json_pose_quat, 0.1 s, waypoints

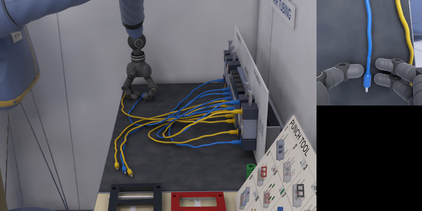R 595 155 3, 2 4 -100, -95 31 -1, 20, tips 0 -22 158, 15 20 160, -15 20 160. Base. Camera 774 -1792 821, -5 91 -40, 100 4 -3
{"arm": {"position": [0.595, 0.155, 0.003], "rotation": [0.019, -0.588, 0.809, 0.009], "gripper": 0.020, "thumb": [0.000, -0.022, 0.158], "index": [0.015, 0.020, 0.160], "middle": [-0.015, 0.020, 0.160]}, "base": [0.000, 0.000, 0.000]}

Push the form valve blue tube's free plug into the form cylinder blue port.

{"arm": {"gripper": 0.018, "thumb": [0.000, -0.019, 0.158], "index": [0.015, 0.018, 0.160], "middle": [-0.015, 0.018, 0.160]}}
